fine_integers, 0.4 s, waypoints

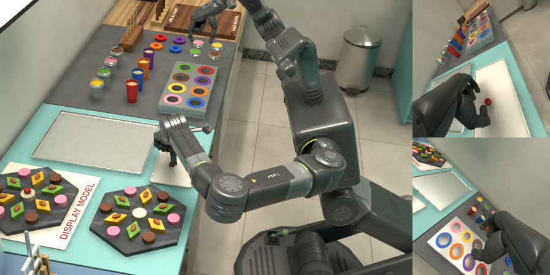R 440 -363 266, -1 0 -100, 100 -1 -1, 32, tips 15 14 124, 15 79 126, 6 44 74, -10 40 66, -21 39 59. L 520 15 37, 0 0 -100, -18 98 0, 20, tips 16 -23 106, 17 -71 108, 7 -44 74, -10 -41 66, -21 -39 60. Base. Camera 515 1382 1139, -6 -80 -60, -100 2 7
43996,-36344,26586,-22246,-22095,40,3209,1458,1427,12426,1500,7890,12571,605,4382,7385,-1020,3988,6609,-2110,3935,5933,52045,1540,3723,2878,-31241,-5,1957,1648,-2279,10635,1675,-7089,10765,653,-4382,7411,-983,-4052,6614,-2099,-3924,5988,0,0,0

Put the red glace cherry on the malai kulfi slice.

43965,-36382,26588,-22245,-22093,28,3201,1476,1401,12427,1502,7878,12568,580,4394,7349,-1026,3993,6607,-2161,3907,5959,52061,1689,3530,2883,-31252,5,1988,1642,-2280,10635,1633,-7096,10720,573,-4378,7364,-986,-4050,6624,-2071,-3927,5995,14,7,-3
